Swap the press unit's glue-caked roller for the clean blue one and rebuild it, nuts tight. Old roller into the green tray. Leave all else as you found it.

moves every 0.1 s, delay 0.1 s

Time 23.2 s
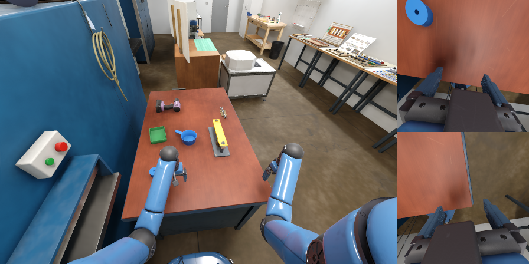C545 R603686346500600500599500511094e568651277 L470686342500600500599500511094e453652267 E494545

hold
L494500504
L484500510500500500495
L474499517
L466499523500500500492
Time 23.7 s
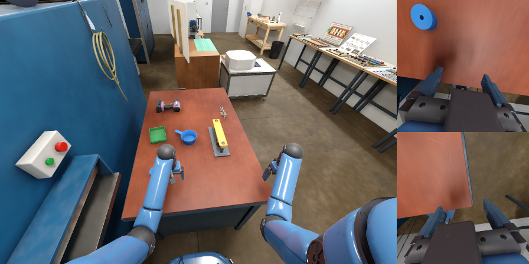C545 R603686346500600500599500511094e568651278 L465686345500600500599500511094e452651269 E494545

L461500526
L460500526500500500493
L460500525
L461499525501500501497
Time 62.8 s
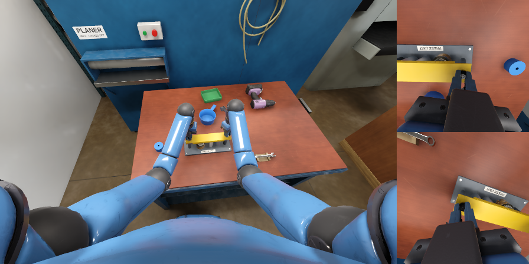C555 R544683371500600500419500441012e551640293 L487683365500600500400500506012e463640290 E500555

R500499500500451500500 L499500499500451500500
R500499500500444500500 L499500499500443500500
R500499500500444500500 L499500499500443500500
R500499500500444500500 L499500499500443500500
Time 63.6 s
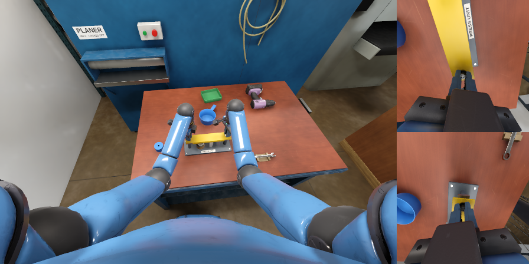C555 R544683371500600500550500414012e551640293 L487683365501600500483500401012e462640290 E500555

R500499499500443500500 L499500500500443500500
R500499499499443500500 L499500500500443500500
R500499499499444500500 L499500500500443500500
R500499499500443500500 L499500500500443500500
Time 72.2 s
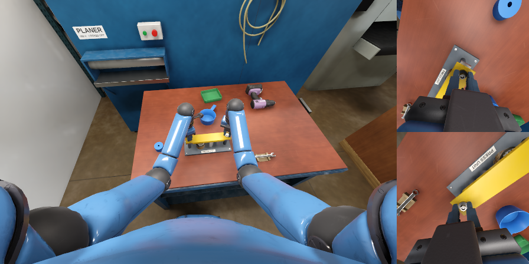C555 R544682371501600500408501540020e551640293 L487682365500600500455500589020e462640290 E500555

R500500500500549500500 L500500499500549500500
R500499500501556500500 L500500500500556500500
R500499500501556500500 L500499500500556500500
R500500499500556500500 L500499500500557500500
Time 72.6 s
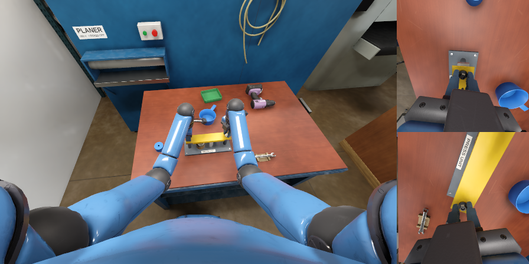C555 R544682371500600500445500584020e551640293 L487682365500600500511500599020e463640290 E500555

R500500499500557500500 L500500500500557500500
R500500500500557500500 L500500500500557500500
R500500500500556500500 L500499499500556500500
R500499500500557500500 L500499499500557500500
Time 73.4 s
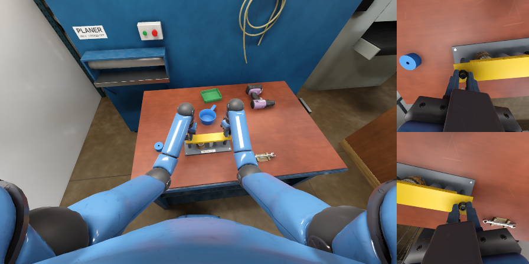C555 R544682371500600500592500540020e551640294 L487682365500600500596500472020e463640290 E500555

R500499499501557500500 L500500500500557500500
R500500499500557500500 L500499500500557500500
R500500500500556500500 L500499500500556500500
R500500500500556500500 L500500499500556500500
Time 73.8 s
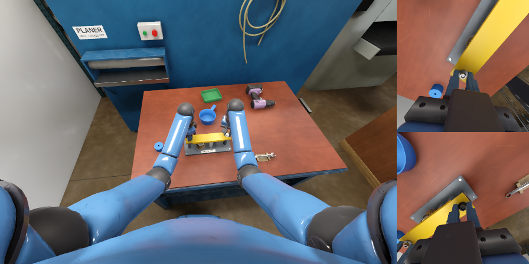C555 R544682371500600500589500455020e551640293 L487682365500600500540500408020e463640291 E500555

R500500500500557500500 L500500499500557500500
R500500500500557500500 L500500500500557500500
R500499500500556500500 L500499500500556500500
R500499499501556500500 L500499500500556500500
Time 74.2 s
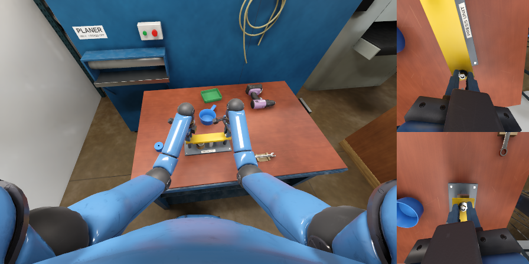C555 R544682371500600500522500403020e551640294 L487682365500600499455499411020e463640291 E500555

R500500499501557500500 L500500500500557499500
R500500500500557500500 L500500499500557499500
R500499500500552500480 L500500499501552500480
R500499500500532500500 L500500500501532500500
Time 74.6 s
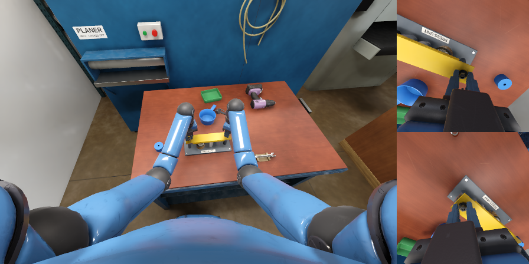C555 R544682371500600500440500420020e551640294 L487682365500600499403500477020e463640291 E500555

R500500500500511500500 L500499500500511500500
hold
L500500500
hold
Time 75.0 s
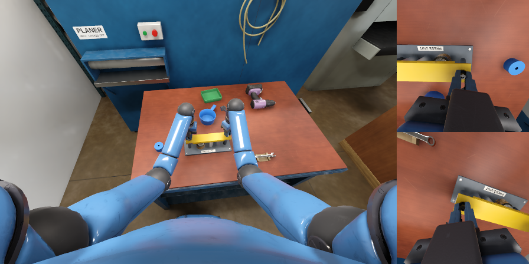C555 R544682371500600500419500441012e551640294 L487682365500600500400500506013e463640290 E500555

hold
hold
R500500500500476500500 L499500500500477500500
R501500500500451500500 L499500500500455500500
R501500500500444500500 L499500500500448500500
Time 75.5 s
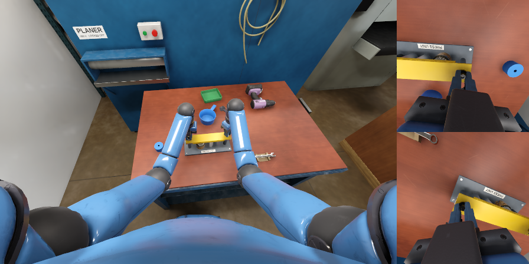C555 R544682371500600500429500429012e551640294 L487682365500600500400500491012e463640290 E500555

R501500500500444500500 L499500500500447500500
R501500500500443500500 L499500500500447501500
R501500500500443500500 L499500500500447501500
R501500500500443500500 L499500500500446500500
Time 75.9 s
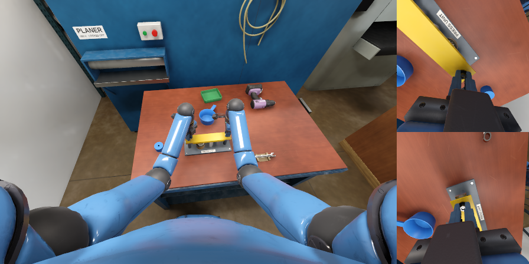C555 R544682371500600500508500400012e551640294 L487682365500600500437500423012e463640290 E500555

R500500500500444500500 L499500500499446500500
R500500500500444500500 L499500500499447500500
R501500500500443500500 L499500500500447500500
R501500500500443500500 L499500499500447501500
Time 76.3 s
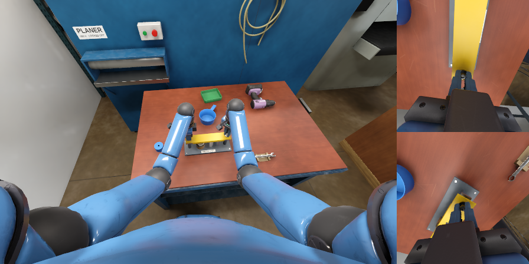C555 R544682371500600500582500442012e551640293 L487682365501600500513500401012e463640291 E500555

R501500500500444499500 L499500499499447501500
R501500500500444499500 L499500499499446500500
R501500500500443500500 L499500499500446500500
R501500500500443500500 L499500499500447500500
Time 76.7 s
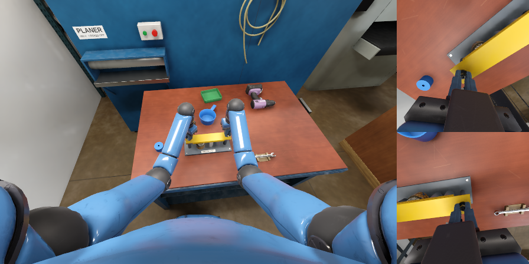C555 R544682371500600500597500526012e551640293 L487682365500600500581500442012e463640290 E500555

R501500500500444499500 L499500499499447500500
R501500500500444499500 L499500499499446500500
R501500500500443500500 L499500499500446500500
R501500500500443500500 L499500499500447501500
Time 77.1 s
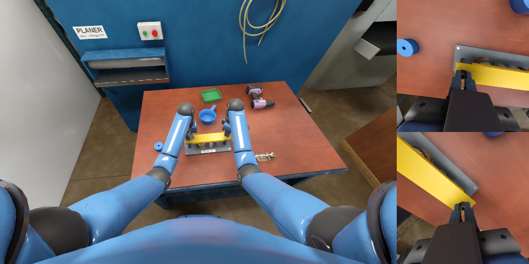C555 R544682371500600500542500591012e551640294 L487682365501600500598499519012e463640290 E500555

R501500500500444500500 L499500499499447500500
R501500500500444500500 L500500499499447500500
R501500500500444500500 L500500499499447501500
R501500500500443500500 L500500499500447500500
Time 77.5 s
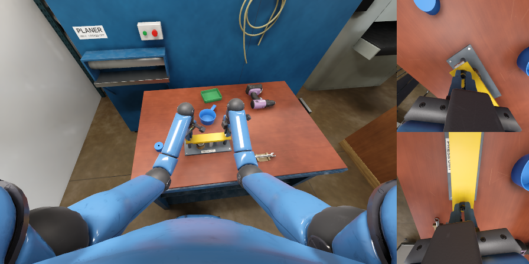C555 R544682371500600500458500591012e551640294 L487682365500600500554500584012e463640291 E500555

R501500500500447500500 L500500499500451500500
R500500500501468500500 L500500500500470500500
R500500500501489500500 L500500500500490500500
L500500500500498500500
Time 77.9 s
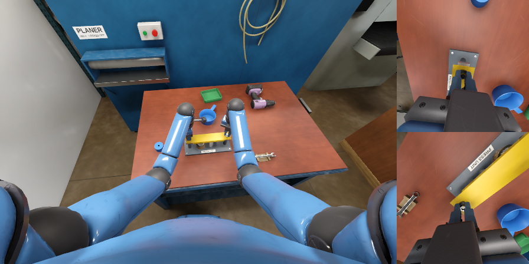C555 R544682371500600500409500541012e551640293 L487682365500600500490500600012e463640290 E500555

hold
R500499500 L500499500
R500496500 L500496500
R501491499500501500500 L499491500500501500500
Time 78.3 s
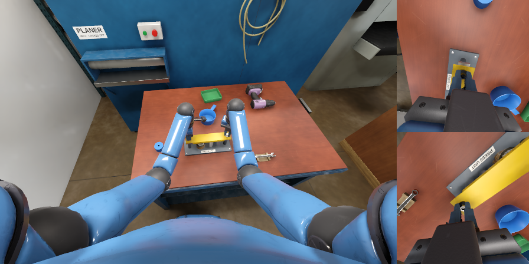C555 R544682371500600500408500540012e551640293 L487682365500600500488500599012e463640290 E500555

R503489497500505500500 L496489499500503500500
R507489494500510500500 L491489498500507500500
R517493486500522500500 L479493496500516500500
R526498479501534500500 L467498494500525500500
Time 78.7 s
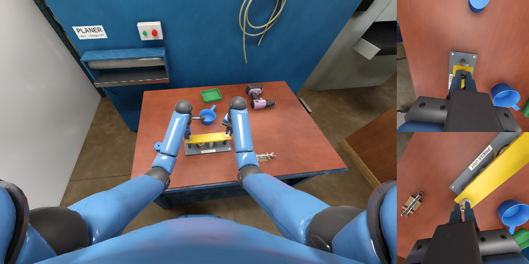C555 R547677369500600501414500551012e552640293 L484677364500600500497500600012e462640291 E500555

R532500475503542501500 L458500493501531500500
R535501473504547501500 L454501492502533501500
R533506473502549501500 L456508492500531501500
R529515476498549501500 L463517493498527501500
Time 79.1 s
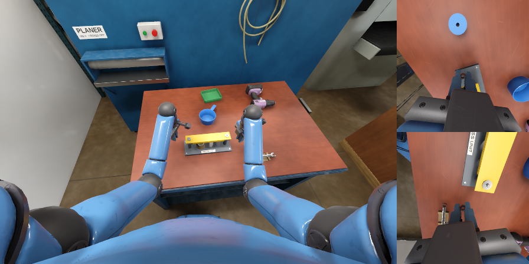C555 R561678358500600505464495593012e557646282 L465678361501600502543498590012e454644286 E500555

R518531485496545501500 L477532496499518501500
R507545494496540501500 L491544500500508500500
R502550499498537500500 L498549500
R501548500499533500500 L500546500
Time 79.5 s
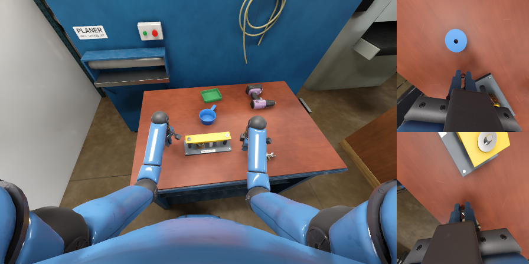C555 R568693353500600500530500595012e559649275 L456694360500600499562500578012e450646282 E500555

R500538499500526500500 L500538499
R500526499501518500500 L500527499
R499518499501509500500 L500518499
R500513500501503500500 L501512500
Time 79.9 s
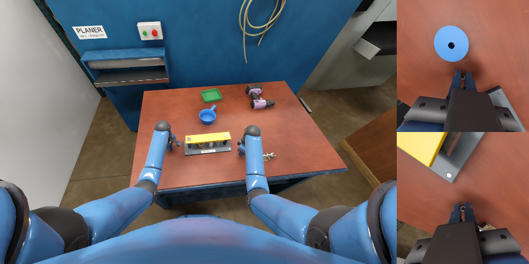C555 R568709352500600500561500579012e559650273 L456709359500600500562500578012e450647280 E500555

R500507500 L501506500
R500502500 L500502500
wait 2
R500500500500500500511 L500500500500500500511
hold
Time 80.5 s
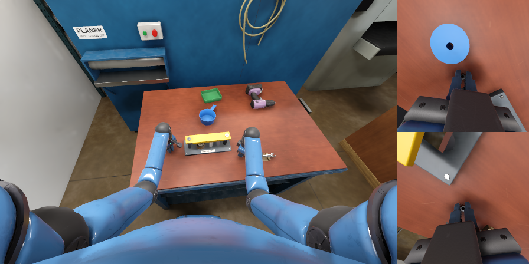C555 R568711353500600500562500578012e559650273 L456711360500600500562500579012e450647280 E500555

hold
hold
hold
hold
R500493500 L500493500
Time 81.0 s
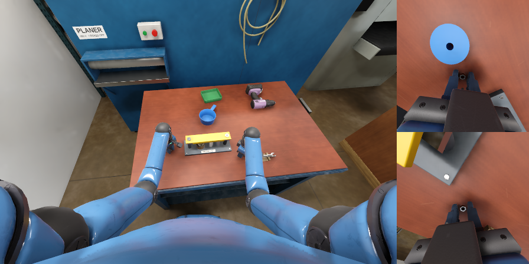C555 R568711352500600500562500578023e559650273 L456711359500600500562500579023e450647280 E500555

R500480500 L500480500
R500467500 L500467500
R500457500 L500457500
R499452500 L501451500500501500500
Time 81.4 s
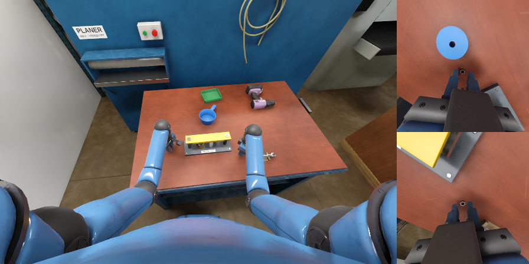C555 R568703352500600500562500578023e559650273 L456703359500600500562500579023e450647280 E500555

R498451501500501500500 L502450500499502501500
R492457507501508500504 L510458502499508501504
R482471516502518500500 L524472505500518500500
R472484524501526500508 L537484507500526500508
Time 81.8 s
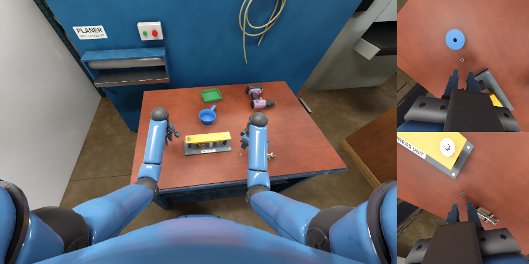C555 R567683354500600502566498575023e559648277 L458683360500600500566500575023e451645283 E500555

R465494528498533501500 L545493508499533500500
R464499528497535501504 L546499508499534500504
R467500526498532501500 L543500507500531500500
R474502520500524501500 L533503505500524499500
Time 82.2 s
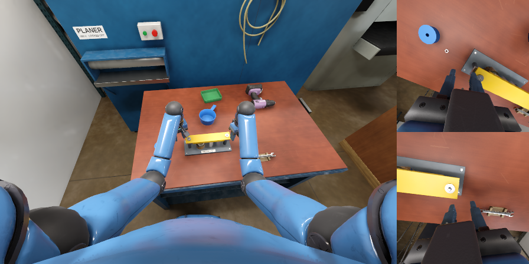C555 R552679365501600500593499537035e554643289 L477678363500600500593501537035e458642289 E500555

R485507511501515500500 L520508502500515499500
R493511505501507500500 L509511500500507500500
R497513501 L503512499
R499510499500500500465 L500510500501500499465
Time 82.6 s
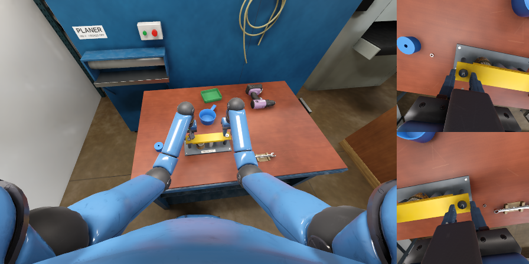C555 R545682371501600500599499512035e551640294 L487682365500600499599501512035e463640291 E500555

R500504499500500500500
L499501500500500500500
R500500500
hold
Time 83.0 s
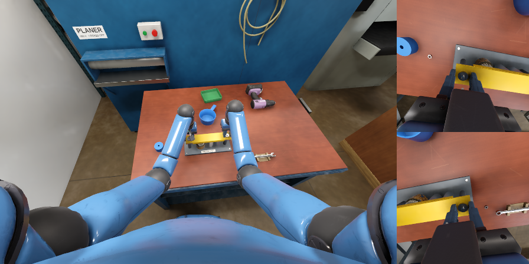C555 R544684371500600500599500511024e551640293 L487684365500600500599500511033e462640290 E500555

hold
hold
hold
R500491500 L500490500
R502483500 L499482500
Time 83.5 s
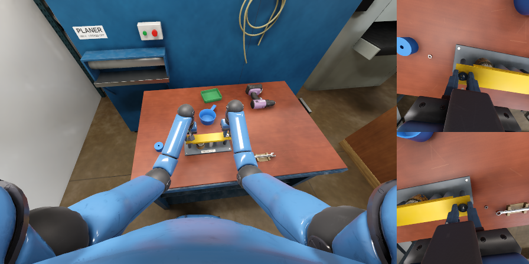C555 R544684371500600500599500512023e551640293 L487684365500600500599500511023e462640290 E500555

R507483501 L494483502
R515487503 L485488505
R530493506 L471493511
R543498508 L459498516
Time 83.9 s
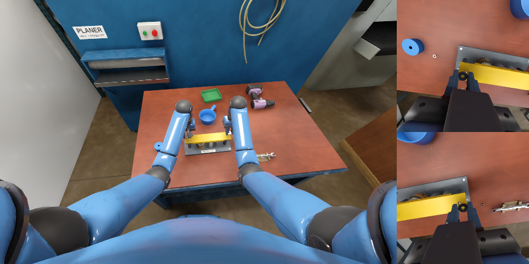C555 R548678372500600500599500512023e552639295 L484678366500600500599500511023e462639292 E500555

R549504510 L454504518
R547510510 L455510518
R534525506 L468525512
R519540503 L482540506
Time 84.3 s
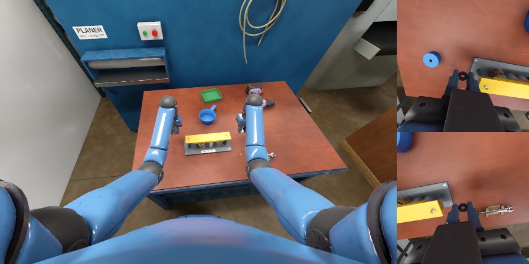C555 R568679376500600499599500512023e560636298 L464680373500600499599500511023e454637296 E500555

R507548501 L492549502
R501550500 L498550500
R499544499501500500500 L501543499
R499534500 L502534500
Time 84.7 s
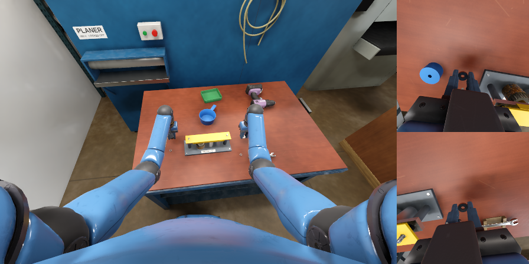C555 R573699377500600499599500512023e562636299 L459700375500600499599500511023e452638296 E500555

R499523500 L501523500
R499514499 L501514499
R499506499 L500507499
hold
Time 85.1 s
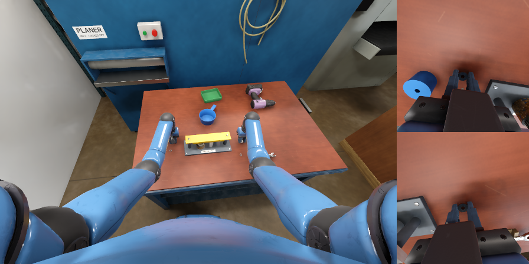C555 R573711377500600500599500511023e563635299 L459711375500600500599500511023e452637297 E500555

R500500499
hold
R500500500500500500511 L501500500500500500511
hold
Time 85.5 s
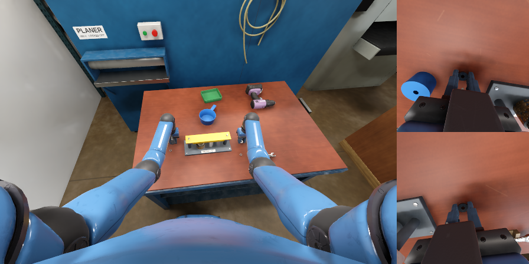C555 R573711377500600500599500511023e563635300 L459712375500600500599500511023e452637297 E500555

hold
hold
hold
hold
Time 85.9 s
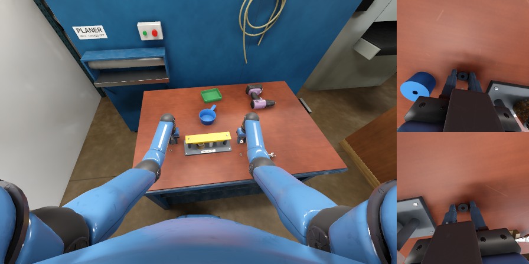C555 R573711377500600500599500511034e563635300 L460712375500600500599500511034e452637297 E500555

R500497500 L499497499
R500487500 L500485499
R500475500 L500472500
R500463499 L500459500
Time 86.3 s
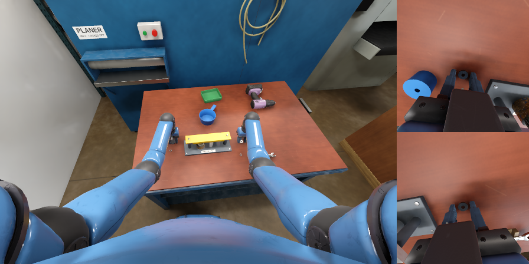C555 R573709377500600500599500511034e562636299 L460709375500600500599500511034e452638296 E500555

R500455499 L500451499
R500452499 L503448499499502500500
R500454500 L508452499499506500507
R500463501 L522466497500518500500
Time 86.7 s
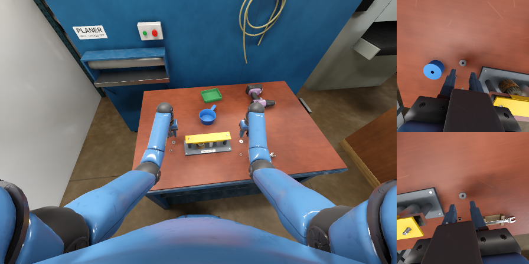C555 R573690377500600500599500511034e562637298 L460688375500600500599500510034e452638296 E500555

R500474501 L537482496500530500515
R500487500 L547493494499537500500
L551498493499540500515
L553500493500542500500
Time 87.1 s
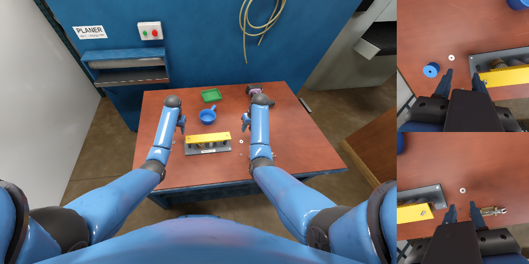C555 R573678377500600500599500511034e563635299 L475678373500600500595500470049e459636297 E500555

L553500493500543500508
L552499493500542500500
L551500493500541499506
L546500494500537499500
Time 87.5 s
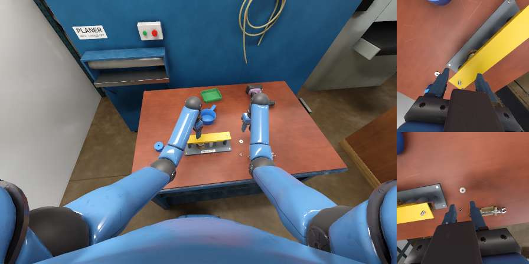C555 R573678377500600500599500511034e562635299 L498678370499600500557500418064e469634297 E500555

L538502495500531500500
L525511496500520500500
L511521498500509499500
L503521500500503499500
